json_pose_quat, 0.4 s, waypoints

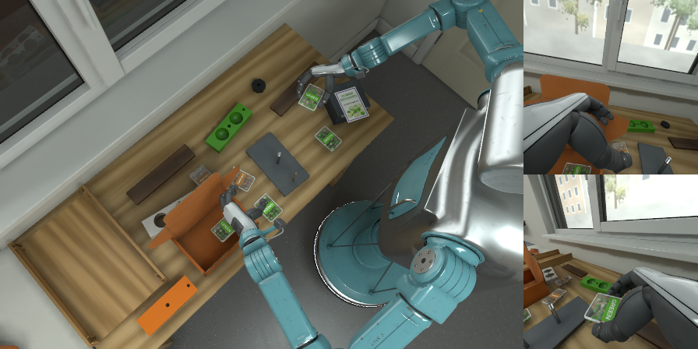R 481 -151 167, 0 69 -72, 100 0 0, 50, tips 15 13 124, 21 78 125, 4 79 125. L 492 229 238, 7 -76 -64, -100 -9 0, 65, tips 16 -7 124, 21 -87 126, 4 -86 125. Base. Camera 361 492 1319, 11 -29 -95, -88 -47 4
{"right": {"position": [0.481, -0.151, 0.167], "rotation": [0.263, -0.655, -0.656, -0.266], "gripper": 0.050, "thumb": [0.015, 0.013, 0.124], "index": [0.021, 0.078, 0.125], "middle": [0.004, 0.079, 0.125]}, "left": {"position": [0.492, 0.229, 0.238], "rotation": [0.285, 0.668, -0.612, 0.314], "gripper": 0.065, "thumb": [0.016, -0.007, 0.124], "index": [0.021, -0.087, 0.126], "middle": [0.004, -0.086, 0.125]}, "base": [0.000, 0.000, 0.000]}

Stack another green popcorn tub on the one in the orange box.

{"right": {"position": [0.482, -0.151, 0.167], "gripper": 0.036, "thumb": [0.016, 0.025, 0.123], "index": [0.021, 0.071, 0.125], "middle": [0.004, 0.075, 0.124]}, "left": {"rotation": [0.284, 0.665, -0.618, 0.309], "thumb": [0.016, -0.006, 0.124]}, "base": [0.000, 0.028, -0.022]}
